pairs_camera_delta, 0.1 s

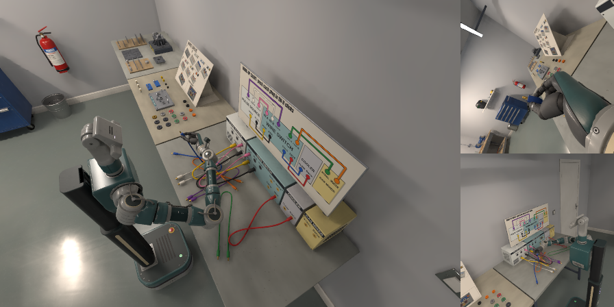R -270 -103 1243, -97 -24 11, 24 -65 72, 3, tips 17 34 124, 16 59 125, 7 45 63, -10 43 56, -22 42 51. Base. Camera 1979, 1 -65 -76

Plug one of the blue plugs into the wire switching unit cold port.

position x=+33 y=-28 z=-39 rotation rx=+1.5 ry=-5.1 rz=+5.7 grip=-3 thumb thumb_x=+4 thumb_y=+37 thumb_z=-20 index index_x=+8 index_y=-36 index_z=-22 middle middle_x=+0 middle_y=+0 middle_z=+0 ring ring_x=+0 ring_y=+0 ring_z=+0 little little_x=+0 little_y=+0 little_z=+0 | base forward=+0 left=+0 turn_left=+0.0
